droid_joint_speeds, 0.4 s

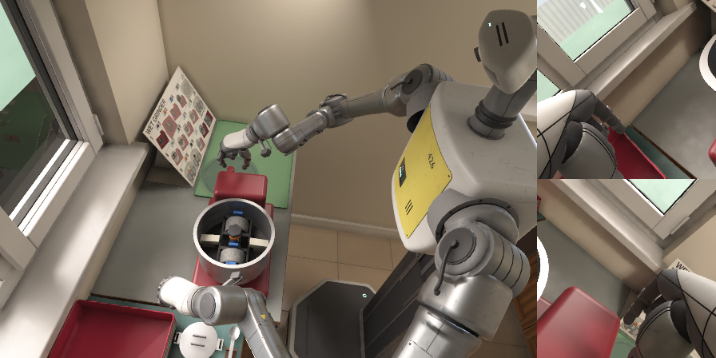R joints 24 40 -40 125 15 -91 55, 570 -215 255, 0 -7 -100, 100 1 0, 32, tips 13 16 134, 16 81 136, 7 47 80, -11 44 71. L joints 29 54 -54 112 17 -48 53, 631 223 202, 17 -6 -98, -93 33 -18, 60, tips 10 2 134, 16 -103 136, 7 -46 80, -11 -43 71. Torso joints 899. Base. Camera 434 550 1101, 2 -65 -76, -99 -12 8

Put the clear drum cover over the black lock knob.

[-0.31, 0.23, 0.27, -0.43, 0.12, 0.73, -0.20, 0.74, 0.000, 0.008, 0.000, 0.000, 0.001, -0.003, 0.000, 0.000, 0.002, 0.000, 0.000, 0.002, 0.00, 0.00, 0.00, 0.00, 0.00, 0.00, 0.00, 0.42, 0.000, 0.000, 0.000, 0.000, 0.000, 0.000, 0.000, 0.000, 0.000, 0.000, 0.000, 0.000, 0.000, 0.000, 0.000, 0.000]
